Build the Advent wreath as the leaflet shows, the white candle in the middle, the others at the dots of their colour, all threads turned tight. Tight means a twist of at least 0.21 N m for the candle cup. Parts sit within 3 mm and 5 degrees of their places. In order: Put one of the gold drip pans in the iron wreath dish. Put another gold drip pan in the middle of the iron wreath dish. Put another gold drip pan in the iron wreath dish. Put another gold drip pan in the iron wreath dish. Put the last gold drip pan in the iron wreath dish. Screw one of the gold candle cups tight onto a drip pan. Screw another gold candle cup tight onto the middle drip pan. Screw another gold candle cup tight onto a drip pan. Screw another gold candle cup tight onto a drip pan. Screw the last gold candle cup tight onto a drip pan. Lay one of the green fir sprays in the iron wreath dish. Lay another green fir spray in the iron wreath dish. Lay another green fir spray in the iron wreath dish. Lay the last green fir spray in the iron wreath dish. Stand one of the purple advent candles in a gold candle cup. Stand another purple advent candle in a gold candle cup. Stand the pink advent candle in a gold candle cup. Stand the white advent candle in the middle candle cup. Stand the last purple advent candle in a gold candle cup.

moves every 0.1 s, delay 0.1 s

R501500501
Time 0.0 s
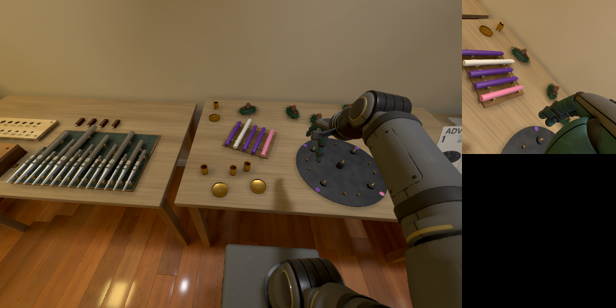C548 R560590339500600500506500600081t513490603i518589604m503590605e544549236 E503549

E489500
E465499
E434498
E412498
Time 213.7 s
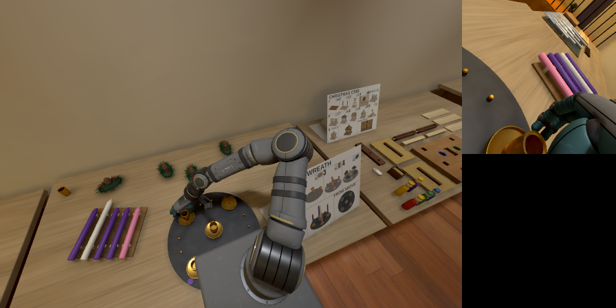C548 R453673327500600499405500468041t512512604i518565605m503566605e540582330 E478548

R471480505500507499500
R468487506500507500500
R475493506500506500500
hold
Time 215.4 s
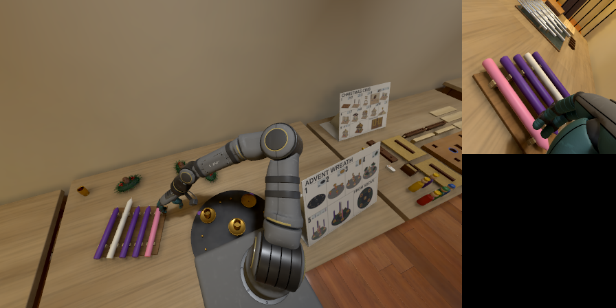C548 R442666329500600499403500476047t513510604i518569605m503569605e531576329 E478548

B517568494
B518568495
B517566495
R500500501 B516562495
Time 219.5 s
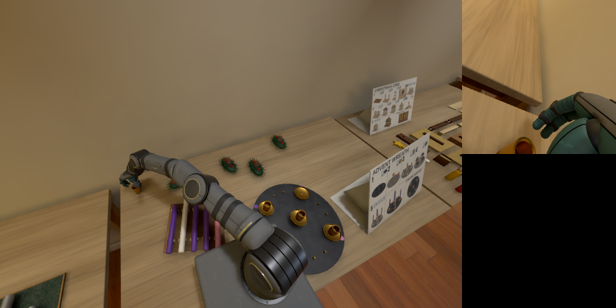C548 R388676361500600500401500512047t513510604i518569605m503569605e478614319 E478548

R501513500i500489500m500489500
Rt500503500i500499500m499500500
Rt500507499i500498500m500501500
Rt501512497i499495498m500500499
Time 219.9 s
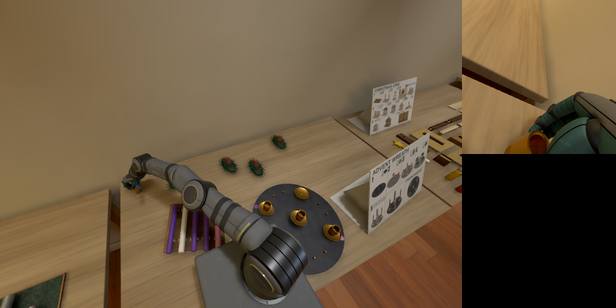C548 R388681361500600500401500512027t513519604i518559605m503559605e477618317 E478548

Rt501512497i499493498
Rt501513497i499489498m500494499
Ri500489498
Rt501513497
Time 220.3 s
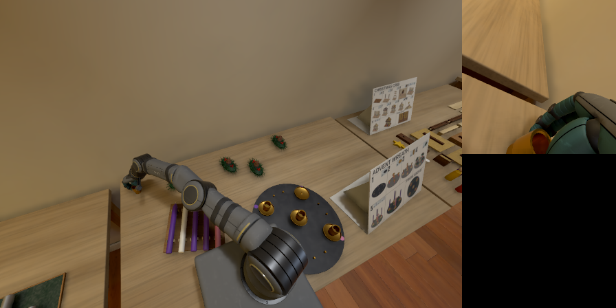C548 R388681361500600500401500512025t513522604i517559605m503560605e477619317 E478548

R501494501i500489497
R502484501500498500500t501514496
R508475503500491500500
R516471504500481501500
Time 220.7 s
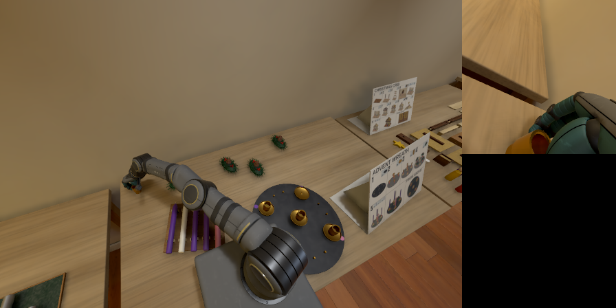C548 R388680361500600500401500512024t513522604i518558605m503559605e478617318 E478548

R528472505500470500500
R540475505500461500500
R551477505500456500500
R559480505499454501500
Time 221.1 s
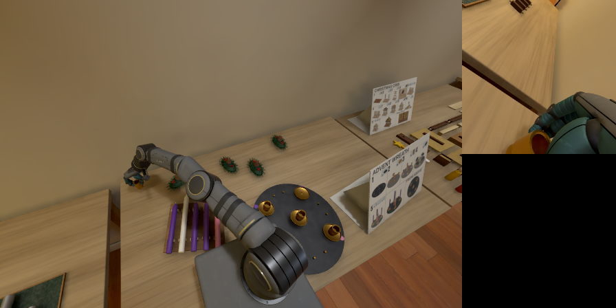C548 R394672363501600501401501486024t513522604i518558605m503559605e481614322 E478548

R565482503499453501500
R569484502499453500500
R573486501499453500500
R575488500499453499500e532495520
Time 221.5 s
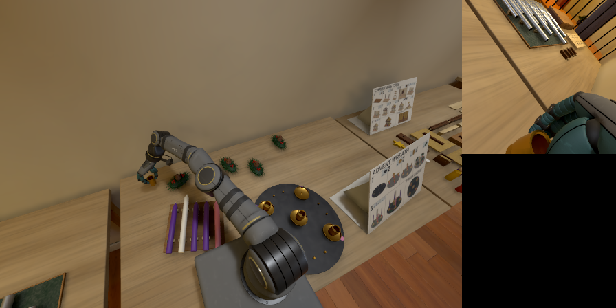C548 R413666364500600501420500440024t513522604i518558605m503559605e488612327 E478548

R578490499499452499500
R579491498499452499500
R581492498500452499500
R582493497500453499500
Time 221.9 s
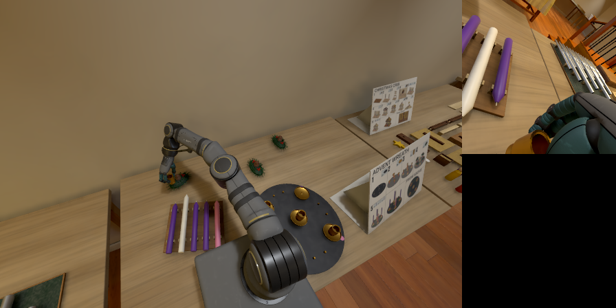C548 R436663364499600501460500408024t512522604i518558605m503559605e499610333 E478548

R584494497500453499500
R585495497499453499500
R586497496499453499500
R586498496499453499500e552468498
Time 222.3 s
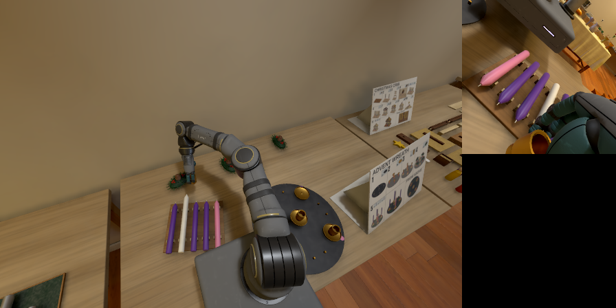C548 R462661363499600501510501400024t512522604i518558605m503559605e515604338 E478548

R587499496499452499500e549458491
R588500495499453498500e545450484
R589501494499453498500
R589502494499454498500
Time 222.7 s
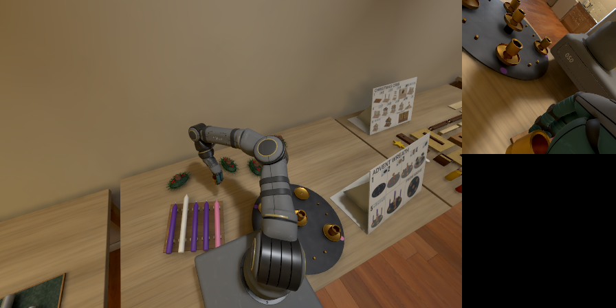C548 R488661362498600501558502418024t512522604i518558605m503559605e531593336 E478548

R589503494499454499500
R589504494499454499500
R588504493500454499500e552468455
R588505493500454499500e550469448
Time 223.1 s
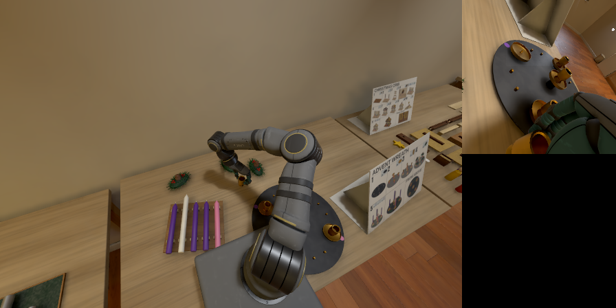C548 R516662361499600500590501456024t512522604i518558605m503559605e547581327 E478548

R587506492500455499500t503514496e546471442
R587508492500455499500e540473436
R586509492500456499500e533476433
R585511492500456499500e527481432
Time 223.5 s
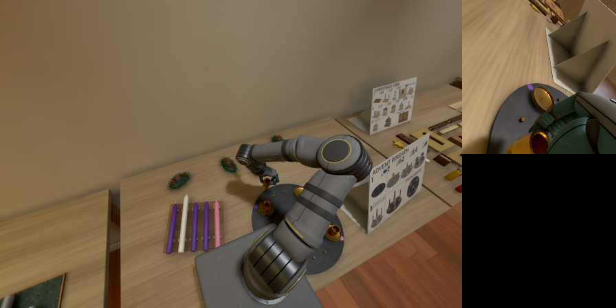C548 R543664359499600500600501504024t513522604i518558605m503559605e563571310 E478548

R581511492500458499500e521486436
R574512492500461499500e517493444
R563512492500468499500e514499456
R549511494500475500500
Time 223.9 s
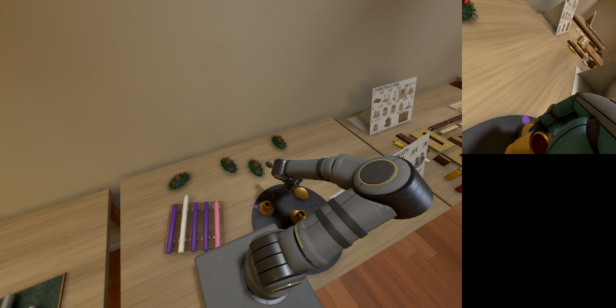C548 R569668356500600500588501548024t514522604i518558605m503559605e570566290 E478548

R533509496501484500500
R519505498501491500500
hold
Rt500514496
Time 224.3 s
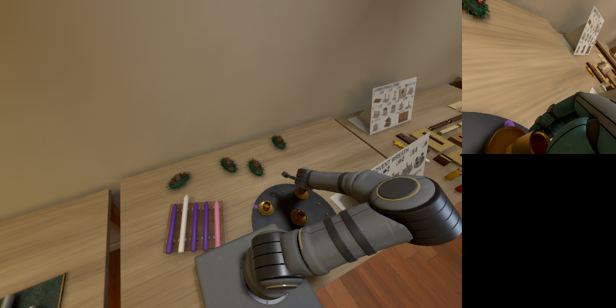C548 R582671355500600500575500566024t514522604i518558605m503559605e573567282 E478548

hold
hold
hold
hold
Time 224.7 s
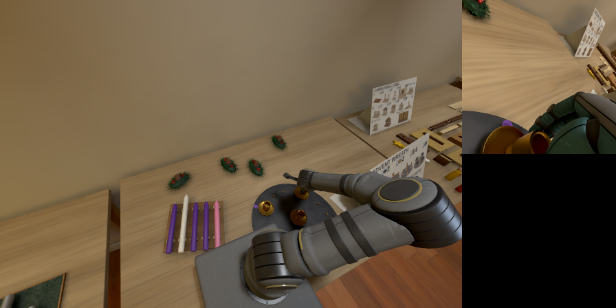C548 R583671354500600500574500567024t513522604i518558605m503559605e573567282 E478548

R499500502
hold
hold
hold
hold
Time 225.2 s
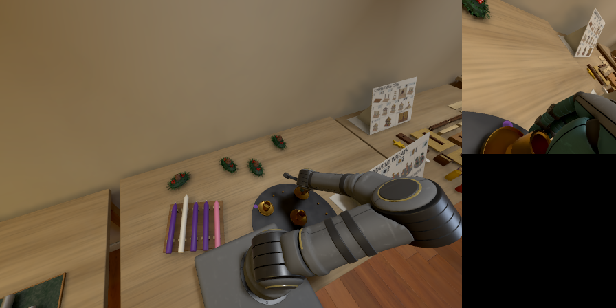C548 R583671355500600500574500567024t513522604i518558605m503559605e574567282 E478548

R499500502
R498502503
R498504503
R499506502
R499507501
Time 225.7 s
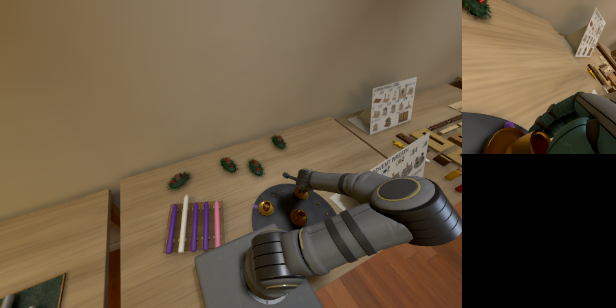C548 R582672355500600500574500567024t513522604i518558605m503559605e574568283 E478548

R500507501
R499508501
R500508501
R500507501
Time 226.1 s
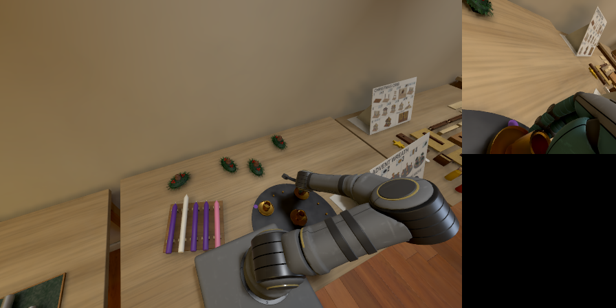C548 R582675356500600500574500567024t513522604i518558605m503559605e576570284 E478548

R500499500
hold
hold
hold
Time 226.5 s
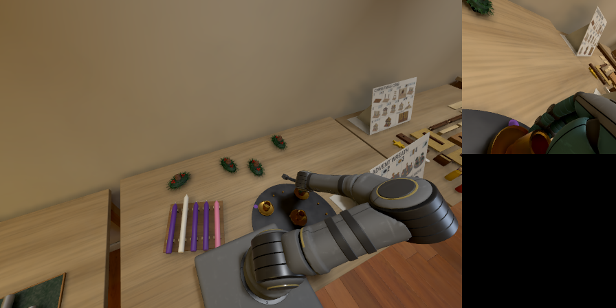C548 R582675356500600500574500567024t513521604i518557605m503559605e576570284 E478548

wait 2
R500499499500506500500
R500499498500513500500
R501499498500524500500e501505513
R501500498500535500500
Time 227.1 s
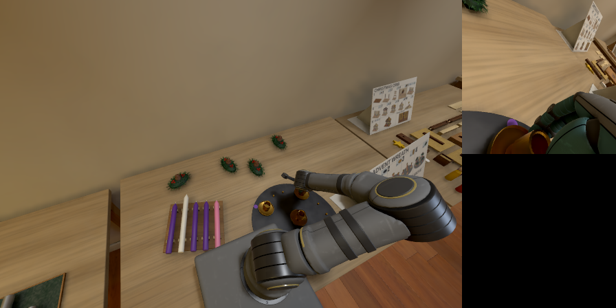C548 R582675355500600500579500561024t513522604i518558605m503559605e575570284 E478548

R501500499499549500500e502515530
R500500499499561500500
R500499499499569500500e500526541
R500499498499572500500
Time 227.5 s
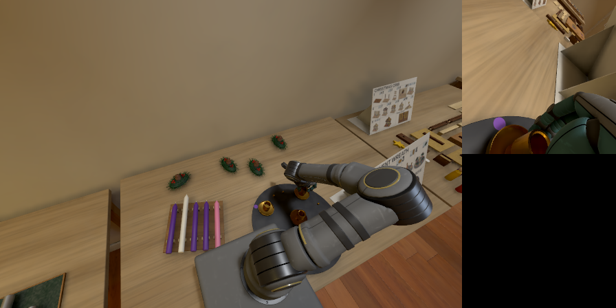C548 R583675355499600501599501513024t514521604i518557605m503558605e576574292 E478548

R499499498499573500500
R499499498499573500500e500532533
R498499498499573500500
R498499498499573500500
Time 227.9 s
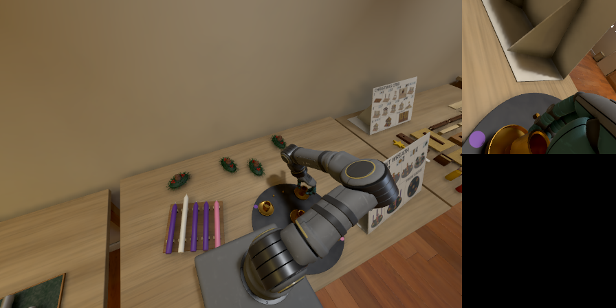C548 R583675355500600501578501438024t514521604i518557605m503558605e576583304 E478548

R498500498499573500500
R498499499499573500500e505530509
R498499499499573500500
R498499499500573501500
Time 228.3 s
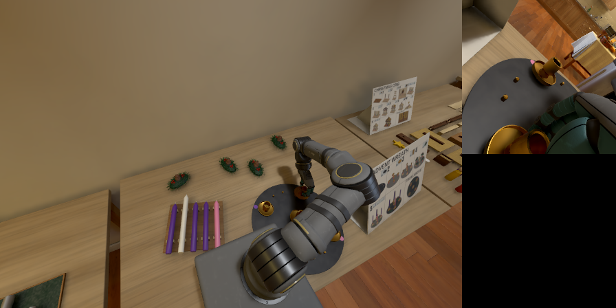C548 R583675355501600501510500401024t514521604i519557605m503558605e576592310 E478548

R498499499500573501500
R498499500500573501500
R498499500500573501500i498492498m501498499
R498500500500571500500t500512497i499494498e522505460
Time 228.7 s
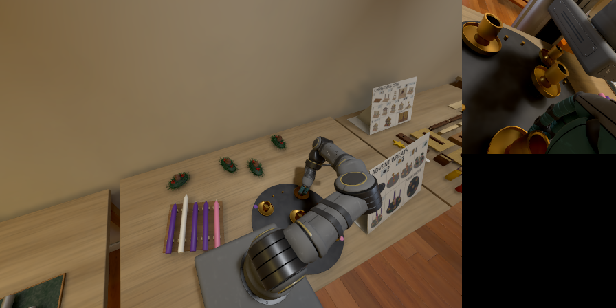C548 R583675355500600500436500423024t514520604i518556605m503557605e579598307 E478548

R498499501500557500500t500504500i500498500m500499500
R498499501500540501500t500499500i501500500m499500500e515507467
Rt501499500i501502500m499502500
R500500501501505500500t501499500i500503500m500503500e505509491
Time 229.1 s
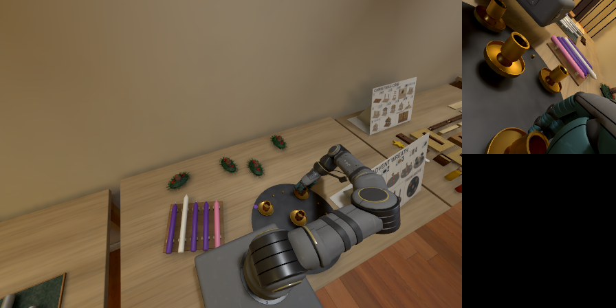C548 R582675355500600499404500472027t513518605i519557605m503558605e585599297 E478548

R500500501501488500500t501499500i500503500m500504500
R500500501500472500500t501497499i500505500m500505500
R500500501500454500500t500497499i500505500
R500500500500440500500t499498500i499504500
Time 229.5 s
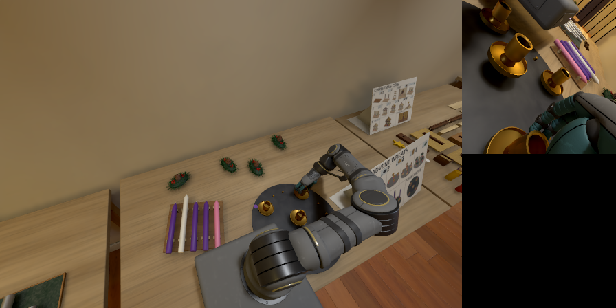C548 R582675355500600500409500459034t514515604i519561605m503562605e586602296 E478548

R499500500500431499500m500502500
R499499501500426499500
R499499501500425499500
R500499501499424500500
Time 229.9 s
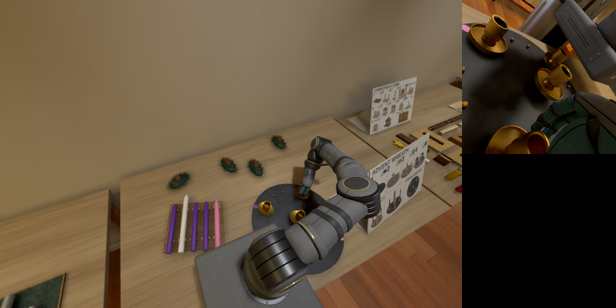C548 R582675355500600501459501409038t513514604i518564605m503565605e581601306 E478548

R500499500499424500500
R500499500499424499500
R499499500500424499500e498470487
R499499500500424499500
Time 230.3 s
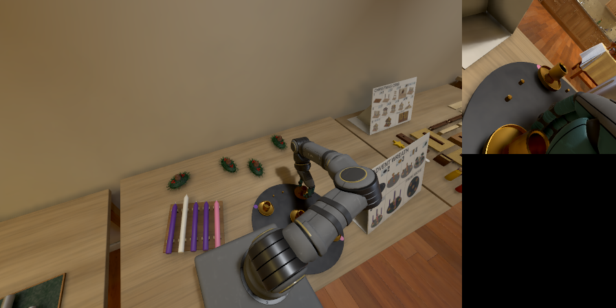C548 R583675355500600500540500408038t513514604i518564605m503565605e578594309 E478548

R499499500500425500500e503470473
R499499500500425500500
R499499500500425500500e503470461
R499499500500425500500
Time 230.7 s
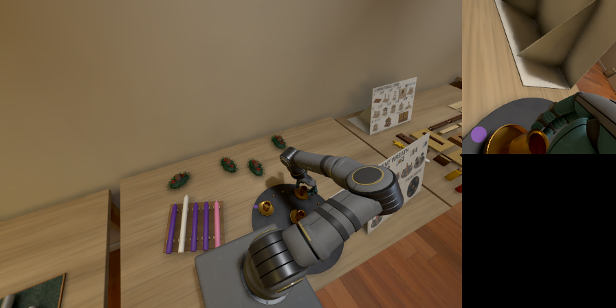C548 R583675355500600501594500467038t513514604i518564605m503565605e578585301 E478548

R498500500500425500500e501473451
R498500499500427500500t500503500i500498500m501498500
R498500499500442500500t500505500i500496500m501496500e499484460
R499499499500461500500t500505500
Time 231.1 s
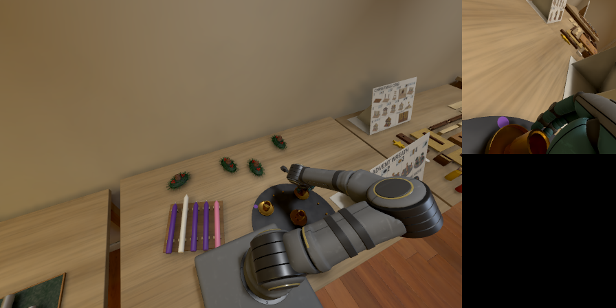C548 R583675355500600500589500546036t513515604i518563605m503564605e579576288 E478548

R499500500500479500500t500505500i500496500m500496500
Rt500504500i500501500m500496500
Rt500504500m500496500
Rt499500500i500499500m500501500
